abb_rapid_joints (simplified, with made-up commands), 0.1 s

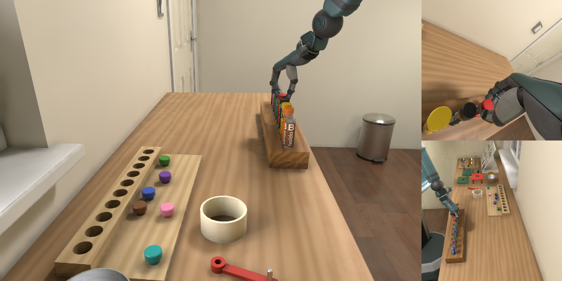R joints 22 23 123 -3 0, 536 -181 146, 0 0 -100, 93 -38 0, 22, tips 15 29 124, 24 65 125, 7 65 125. Torso joints 687. Base. Camera 257 750 394, 46 -80 -39, -87 -50 -1
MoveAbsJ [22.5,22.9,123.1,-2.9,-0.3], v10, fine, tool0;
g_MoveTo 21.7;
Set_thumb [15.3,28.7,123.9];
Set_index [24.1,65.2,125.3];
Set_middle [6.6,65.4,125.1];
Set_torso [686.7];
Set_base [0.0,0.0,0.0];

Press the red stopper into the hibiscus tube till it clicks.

MoveAbsJ [22.5,23.1,123.1,-3.1,-0.2], v10, fine, tool0;
g_MoveTo 7.1;
Set_thumb [16.8,44.5,119.5];
Set_index [22.5,56.5,122.8];
Set_middle [6.0,57.6,122.0];
